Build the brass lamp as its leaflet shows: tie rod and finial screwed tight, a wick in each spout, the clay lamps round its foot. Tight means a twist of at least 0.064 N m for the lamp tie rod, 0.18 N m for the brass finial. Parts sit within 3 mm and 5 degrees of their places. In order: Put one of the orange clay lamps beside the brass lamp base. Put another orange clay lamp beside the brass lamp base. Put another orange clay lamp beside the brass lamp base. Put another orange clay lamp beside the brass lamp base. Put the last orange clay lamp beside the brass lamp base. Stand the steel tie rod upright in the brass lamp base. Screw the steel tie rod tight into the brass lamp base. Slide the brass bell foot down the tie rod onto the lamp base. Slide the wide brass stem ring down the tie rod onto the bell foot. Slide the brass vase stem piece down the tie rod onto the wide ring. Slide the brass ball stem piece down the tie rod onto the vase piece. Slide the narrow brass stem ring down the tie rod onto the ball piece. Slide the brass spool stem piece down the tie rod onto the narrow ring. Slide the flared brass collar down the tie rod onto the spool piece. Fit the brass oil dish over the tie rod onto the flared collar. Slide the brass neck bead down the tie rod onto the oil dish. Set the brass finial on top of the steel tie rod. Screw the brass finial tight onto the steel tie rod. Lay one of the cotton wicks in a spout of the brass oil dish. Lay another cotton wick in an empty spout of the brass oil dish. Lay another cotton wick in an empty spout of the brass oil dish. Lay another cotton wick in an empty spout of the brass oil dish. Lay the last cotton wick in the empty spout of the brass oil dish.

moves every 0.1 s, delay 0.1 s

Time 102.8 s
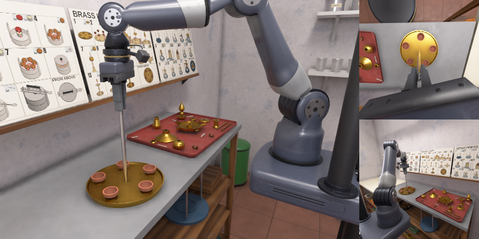C518 R460548415500600500459500409012e543474427

R501499500499553500500
R502499500499553501500
R502499500499551501500
R501499500499543500500
R501499500499534500500
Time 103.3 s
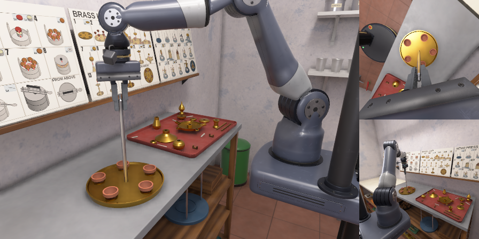C518 R460548415500600501401500483012e543474427

R501499500499531501500
R501499500499530501500
R501499500499530501500
R501499501500528501500
R501499501500517501500
